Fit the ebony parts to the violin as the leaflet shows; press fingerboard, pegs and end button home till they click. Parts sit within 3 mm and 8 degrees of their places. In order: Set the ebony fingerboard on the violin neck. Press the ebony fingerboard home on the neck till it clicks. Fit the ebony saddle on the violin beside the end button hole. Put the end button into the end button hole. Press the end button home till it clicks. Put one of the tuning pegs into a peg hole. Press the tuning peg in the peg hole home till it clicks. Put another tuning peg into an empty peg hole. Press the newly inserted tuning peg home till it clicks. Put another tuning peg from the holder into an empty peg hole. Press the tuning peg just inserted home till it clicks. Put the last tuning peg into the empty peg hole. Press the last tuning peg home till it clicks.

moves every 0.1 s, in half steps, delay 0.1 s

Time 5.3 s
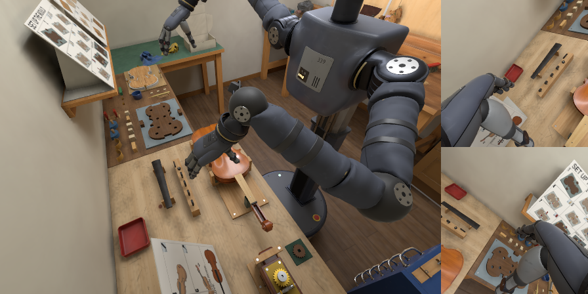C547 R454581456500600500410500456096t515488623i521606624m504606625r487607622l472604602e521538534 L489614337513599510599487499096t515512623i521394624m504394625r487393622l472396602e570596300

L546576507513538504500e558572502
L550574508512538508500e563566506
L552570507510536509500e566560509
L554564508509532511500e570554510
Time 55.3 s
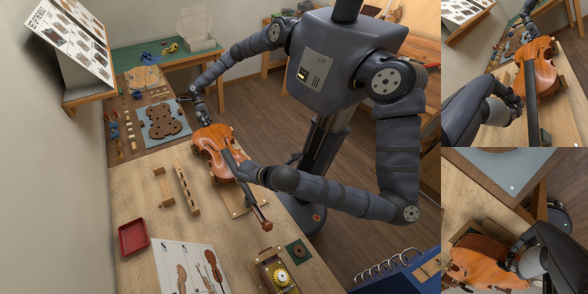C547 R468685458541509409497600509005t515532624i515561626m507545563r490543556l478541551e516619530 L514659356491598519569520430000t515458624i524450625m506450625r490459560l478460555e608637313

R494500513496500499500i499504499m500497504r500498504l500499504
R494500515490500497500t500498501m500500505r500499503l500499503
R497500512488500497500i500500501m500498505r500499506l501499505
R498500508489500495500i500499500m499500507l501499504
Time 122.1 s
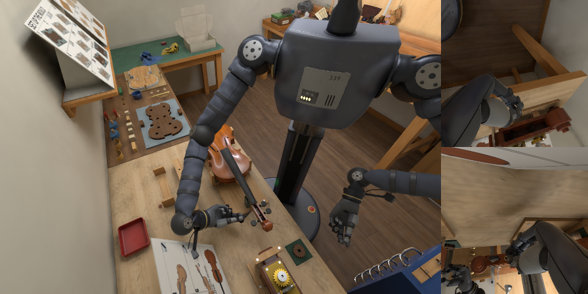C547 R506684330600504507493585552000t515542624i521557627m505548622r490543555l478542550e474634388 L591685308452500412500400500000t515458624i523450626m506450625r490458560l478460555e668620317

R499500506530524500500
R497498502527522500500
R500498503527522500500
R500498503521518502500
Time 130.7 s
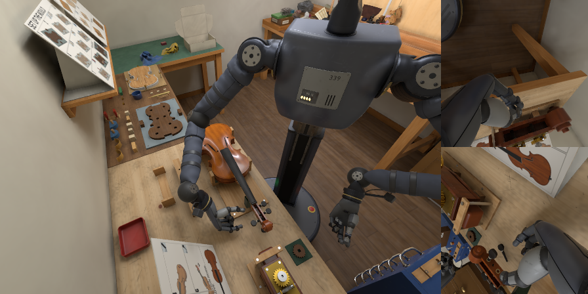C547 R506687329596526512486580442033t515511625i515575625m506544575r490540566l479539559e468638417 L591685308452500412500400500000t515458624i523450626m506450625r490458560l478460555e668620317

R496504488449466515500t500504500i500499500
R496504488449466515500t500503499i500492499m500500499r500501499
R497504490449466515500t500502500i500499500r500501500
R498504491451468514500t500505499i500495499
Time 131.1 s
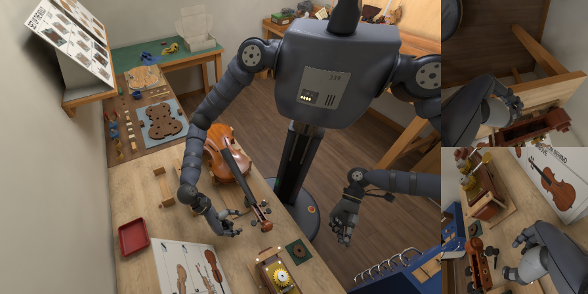C547 R505688327587544523497550414024t515518625i515571625m506543574r490540566l479539559e470640415 L591685308452500412500400500000t515458624i523450626m506450625r490458560l478460555e668620317

R497504492451468514500t501514497i502489497m500500498r500500498l500500498
R500506490452466513500t500502500i500502500m500500501r500499500l500499500
R505510489458468511500l500500501
R510516490468472506500l500500501
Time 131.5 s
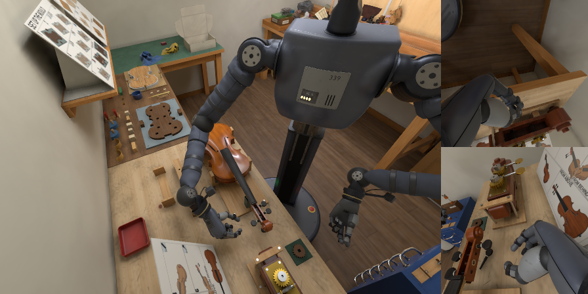C547 R504690325574563524517516403010t516528623i516563624m506543573r491540565l479539558e472642414 L591685308452500412500400500000t515458624i523450626m506450625r490458560l478460555e668620317

R520524490482476499500
R527528490494478495500
R532530489500480493500
R533526491502480493500
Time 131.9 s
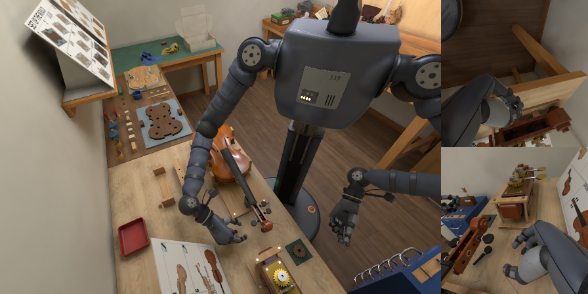C547 R508695322569567527536501407020t515522624i515571625m506543575r491540566l479539559e477644406 L591685308452500412500400500000t515458624i523450626m506450625r490458560l478460555e668620317

R535520497502482496500
R533514501502484496500
R531510502502484499500
R530506503500484500500
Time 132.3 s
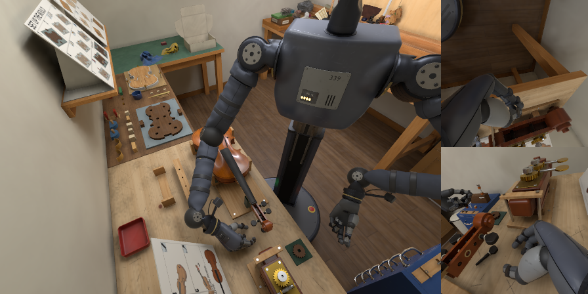C547 R514700321568564536547500412020t515522624i515571625m506543575r491540566l479539559e482644396 L592685308452500412500400500000t515458624i523450626m506450625r490458560l478460555e668620317

R525502504500486500500
R518502504500490500500
R514502505500492500500
R510502503502494499500
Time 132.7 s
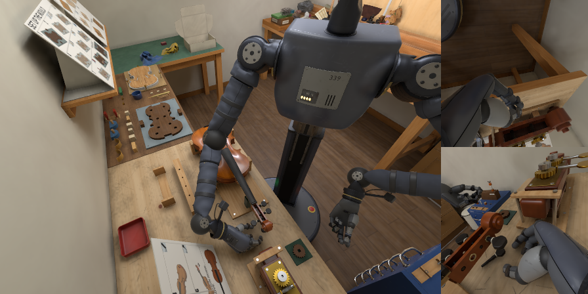C547 R520701322563563545557500418020t515522624i515571625m506543575r491540566l479539559e485644392 L592685308452500412500400500000t515458624i523450626m506450625r490458560l478460555e668620317

hold
R500502500500500500500
Rl500500501
hold
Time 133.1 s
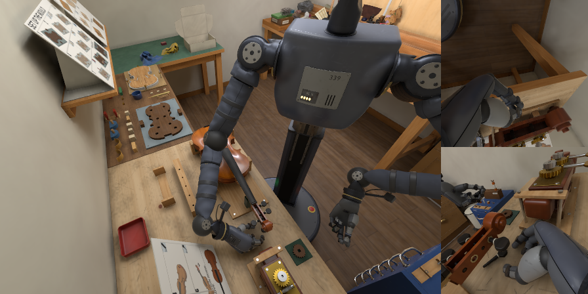C547 R521701323562563546559500420020t515522624i515571625m506543575r491540566l479539559e485644391 L592685308452500412500400500000t515458624i523450626m506450625r490458560l478460555e668620317

R503500500502498499500
R506502501502494499500
R511502502502490499500
R516504505502486499500
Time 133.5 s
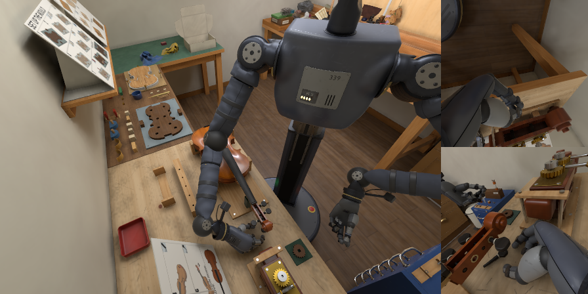C547 R522701323561563547561500421020t515522624i515571625m506543575r491540566l479539560e486643390 L591685308452500412500400500000t515458624i523450626m506450625r490458560l478460555e668620317

R519504506502484499500
R518504507502484499500
R516504505502484499500
R515506507502484499500
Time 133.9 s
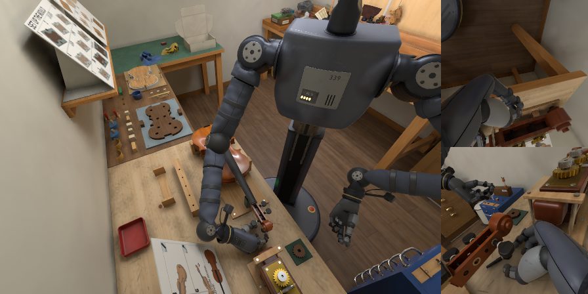C547 R525701324556563553569500428020t515522624i515571625m506543575r491540566l479539560e488642385 L592685308452500412500400500000t515458624i523450626m506450625r490458560l478460555e668620317

R515506507503488500500
R512506506503490500500
R509506506503492498500
hold
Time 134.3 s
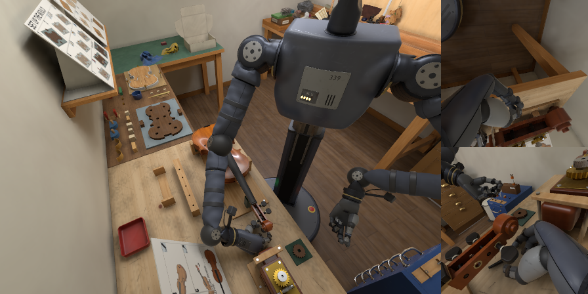C547 R527701324550564558576500434020t515522624i515571625m506543575r491540566l479539559e490641382 L592685308452500412500400500000t515458624i523450626m506450625r490458560l478460555e668620317

Rl499501501
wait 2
Rt500505500i500496500
hold
Rt500505500l500500501
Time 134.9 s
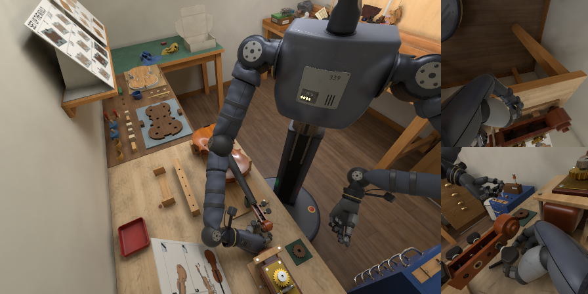C547 R528701325550564559576499435019t515523624i515571625m506543575r491540566l479539559e490641381 L591685308452500412500400500000t515458624i523450626m506450625r490458560l478460555e668620317

Rt500505500i500496500l500500501
Rt500504500i500496500l500500501
Rt500504500i500496500l499500500
Rt500504500i500496500
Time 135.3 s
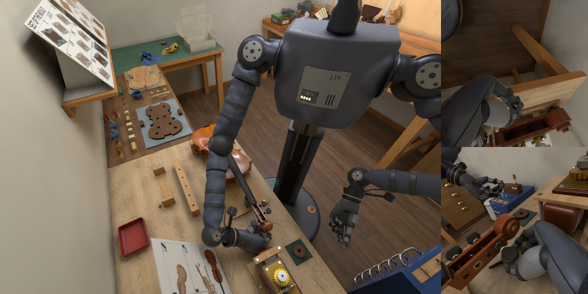C547 R528701325550564559576499436010t515529624i516566625m506543575r491540566l479539560e490641381 L592685308452500412500400500000t515458624i523450626m506450625r490458560l478460555e668620317

Rt500505500i500496500
Rt500503499i500497499m500500499
Rt500507498i500493498m500500497r500501498l500501498
Rr500500497
Rt500508498i501492498m500500497l501500497
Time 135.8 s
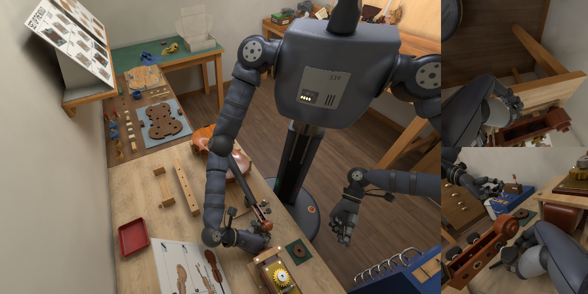C547 R528701324550564559577499436007t515531625i515563625m506543574r491540565l479539559e491641381 L592685308452500412500400500000t515458624i523450626m506450625r490458560l478460555e668620317

Rm500500497r500500497l500500498
Rm500500497r500500497l500500498
R499504506503500500500m500500497l500500498
Rm500500497r499500497l500500498
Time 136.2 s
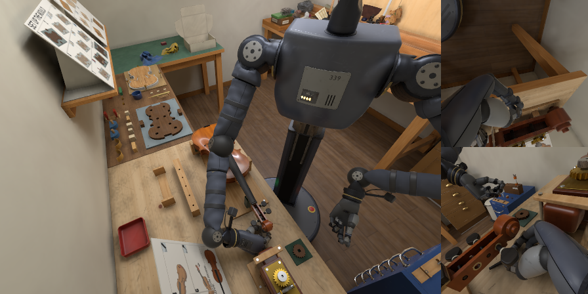C547 R528701324550563559577499436007t515531625i516562625m506544570r491540562l479540556e491641380 L592685308452500412500400500000t515458624i523450626m506450625r490458560l478460555e668620317

hold
R497504502503502500500t500508498m500500497r499501498l500501498
R496504501501504502500
R493504500500508503500
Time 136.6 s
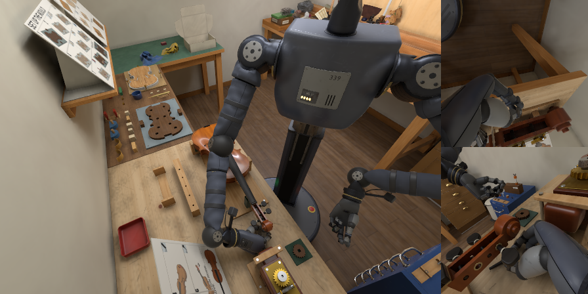C547 R528701325550563559577500436007t515531625i516563625m506544567r490540559l479540553e491641381 L592685308452500412500400500000t515458624i523450626m506450625r490458560l478460555e668620317

R488504501498512501500m500501499r500502499l500501499
R484504499497514502500
R482502499498514504500e476504528
R479502498498516504500
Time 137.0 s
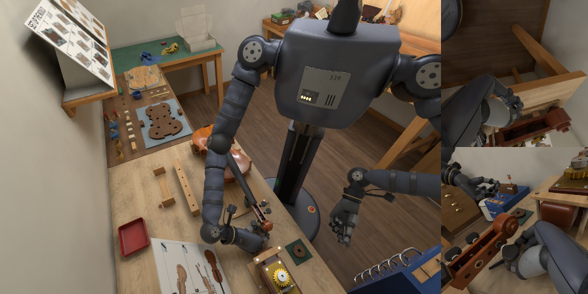C547 R526701324553565554572500431007t516532625i516563625m506545565r490542558l479541552e488642385 L592685308452500412500400500000t515458624i523450626m506450625r490458560l478460555e668620317

R476502498497516502500
R475502496498514501500
R474502495500514503500
R471502494500516503500
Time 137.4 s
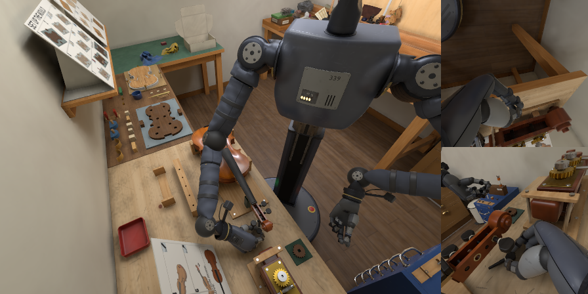C547 R522701323557567548564500423007t516532625i516563625m506545565r490542558l479541552e484643390 L592685308452500412500400500000t515458624i523450626m506450625r490458560l478460555e668620317

R472502496498516501500
R472502499498520501500
R470502500498524501500
R470502502500528500500
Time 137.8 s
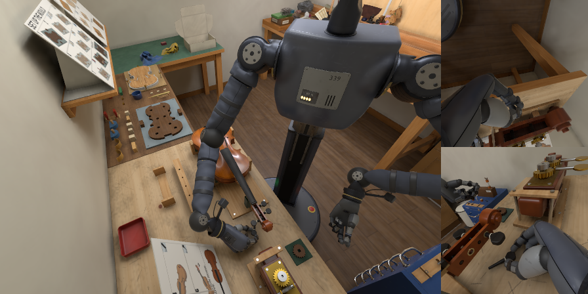C547 R516701322561568539554500416007t516532625i516563625m506545565r490542558l479541552e482644395 L592685308452500412500400500000t515458624i523450626m506450625r490458560l478460555e668620317

R470502502500532500500
R470502502501534502500
R469502505501532502500
R469502505500532500500
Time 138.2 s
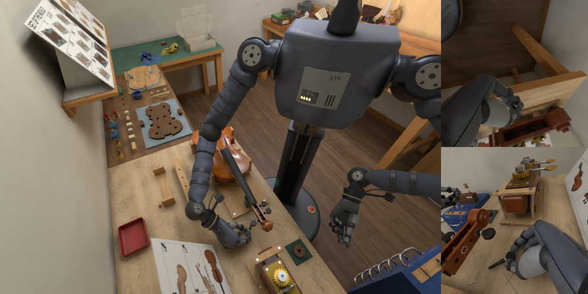C547 R511701322568569525534500406007t515532625i516563625m506545565r490542558l479541552e479645406 L592685308452500412500400500000t515458624i523450626m506450625r490458560l478460555e668620317

R470502502500534500500
R470502502500532500500
R472502503500530500500
R478502504500526500500
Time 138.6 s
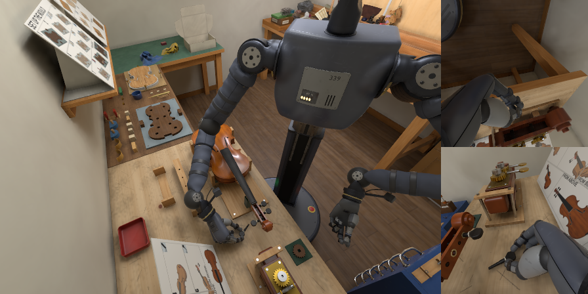C547 R505701322572569508511500401007t515532625i516563625m506545565r490542558l479541552e478647416 L592685308452500412500400500000t515458624i523450626m506450625r490458560l478460555e668620317

R482502503500520500500
R487502502500514500500
hold
hold
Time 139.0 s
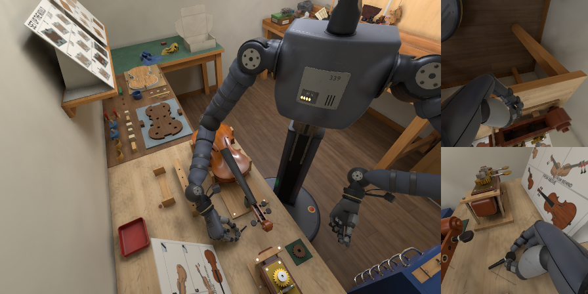C547 R501701322573568497496500400007t515532625i516563625m506545565r490542558l479541552e478647422 L592685308452500412500400500000t515458624i523450626m506450625r490458560l478460555e668620317

hold
Rt499504499i500496499
R498500501t500501500i500499500
Rt500499500i500501500
R500498500501498502500t500497500i500503500
R502498499498492507500t500496500i500504500
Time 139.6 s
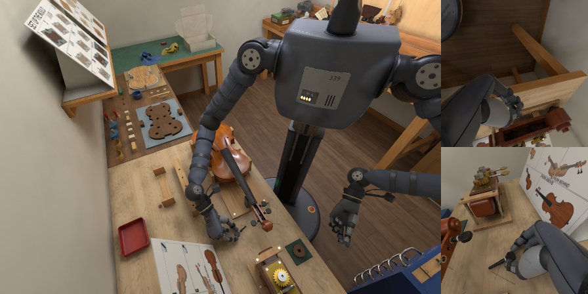C547 R501701322573568496495500400008t515531625i516564626m506545565r490542558l479541552e478647423 L592685308452500412500400500000t515458624i523450626m506450625r490458560l478460555e668620317

R500496497494484512500t500492500i500507500m500500502r500499502l500499501
R503496498491474519500t500494500i500505500l500500503
R505494496488466524500m500499507r500497504l500499504
R506494495487462527500m500499507r500499505l500499502
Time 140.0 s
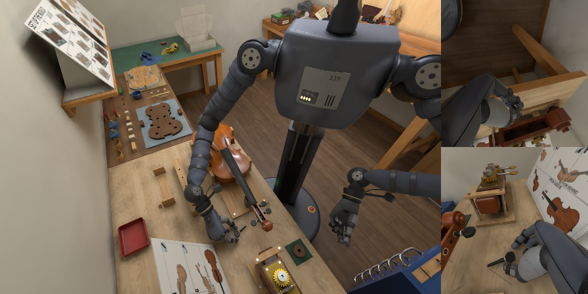C547 R501701322566575502507497400018t515524625i516570626m506545566r490541559l478541553e477646420 L591685308452500412500400500000t515458624i523450626m506450625r490458560l478460555e668620317

R506494495487462527500l500499502
R506494498487464527500r500501503l500500502
R507494500487464527500m500500502r500500502l500500502
R507496500487462527500r500500502l500500502e485484476
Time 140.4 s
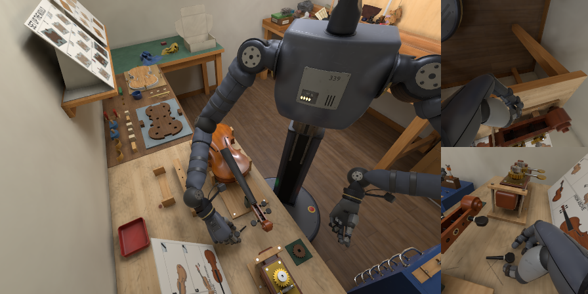C547 R502700322547588511536492407019t515523625i516571626m506544573r490540564l478540556e474644415 L591685308452500412500400500000t515458624i523450626m506450625r490458560l478460555e668620317

R506496498487464527500
R504496499491472522500
R504496499493480515500l501500501
R503498500496488508500
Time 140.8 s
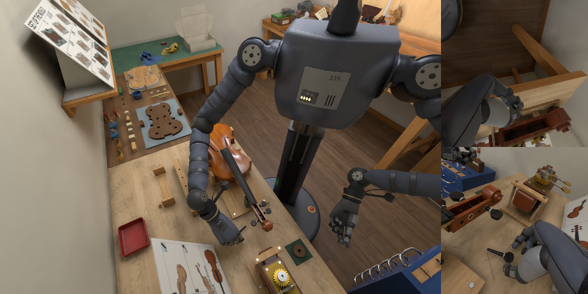C547 R502699322526596513561494421019t515523625i516571626m506543574r490540566l478540558e471641410 L591685308452500412500400500000t515458624i523450626m506450625r490458560l478460555e668620317

hold
Rl500499501
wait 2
R500502500500502500500
R499504498499502498500
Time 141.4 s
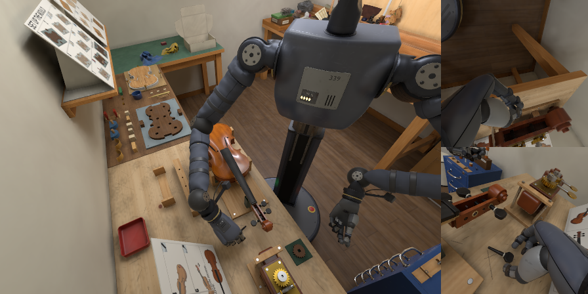C547 R502699322522597512565495424019t515523625i516571626m506543574r490540566l479539560e471640409 L591685308452500412500400500000t515458624i523450626m506450625r490458560l478460555e668620317

R499506498499504498500
R500508500499504498500
R498506501497504500500
R498506501
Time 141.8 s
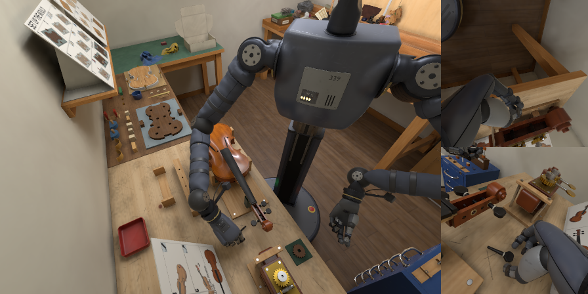C547 R502700321523597511563494423019t515523625i516571626m506543574r490540566l479539560e472641410 L591685308452500412500400500000t515458624i523450626m506450625r490458560l478460555e668620317

hold
Rt499500500
hold
hold
R502506503494500509500t498500500
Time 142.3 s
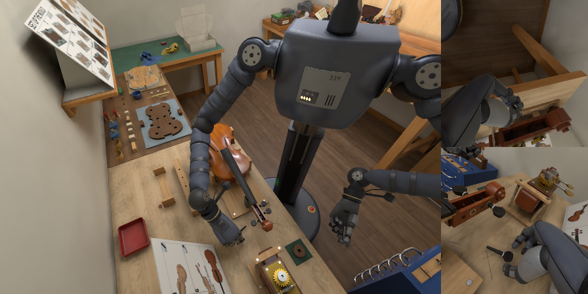C547 R502700321523597510562493422019t516523625i516571626m506543574r490540566l479539560e472641410 L592685308452500412500400500000t515458624i523450626m506450625r490458560l478460555e668620317

R505504504489500518500
R506504505485500523500
R506504505487500522500
R502504503492500513500t497500499
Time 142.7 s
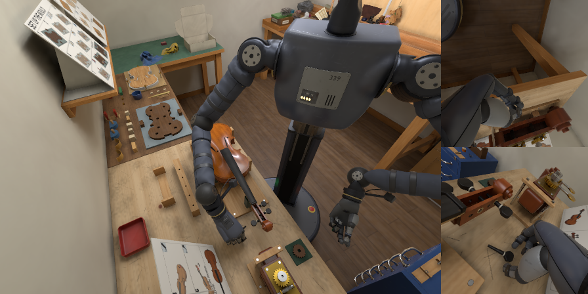C547 R502701321509600502563496422019t515523625i516571626m506543574r490540566l479539560e471641414 L592685308452500412500400500000t515458624i523450626m506450625r490458560l478460555e668620317

hold
hold
hold
Rt500502501i500496500
Rt500503501i499495500
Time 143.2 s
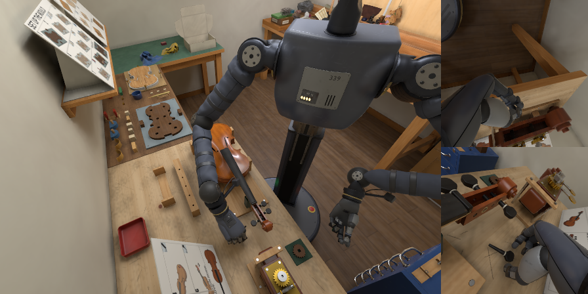C547 R502701322505600500563497422019t514523624i516571626m506543574r490540566l479539560e471641415 L592685308452500412500400500000t515458624i523450626m506450625r490458560l478460555e668620317

Ri499495500
Rt501505500i500494500
Rt500506500i500494500
Ri500494500
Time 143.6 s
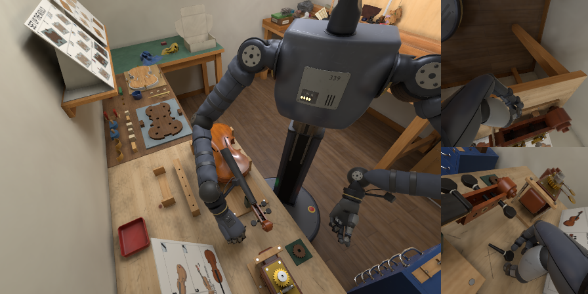C547 R502701322505600500563497422014t515525625i515564626m507543574r490540566l479539560e471641415 L592685308452500412500400500000t515458624i523450626m506450625r490458560l478460555e668620317

Rt500506500i501494500
Rt500507500i501494500
Rt500504499i500497499
Rt501509498i501494498m500500499r500500499l500500499
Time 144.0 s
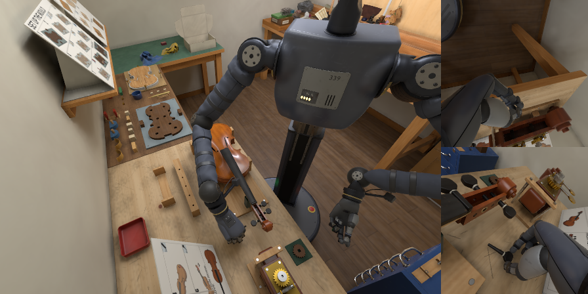C547 R502700322505600500563497422009t515527626i516560626m507544574r490540566l479539560e471641415 L592685308452500412500400500000t515458624i523450626m506450625r490458560l478460555e668620317

Rt501513496i502490496m500500497r500500497l501500497
Rt501515496i502488496
R503504500t501514496m500500497r500500497
Rt501514496i502488496m500500497r500500497l501500497
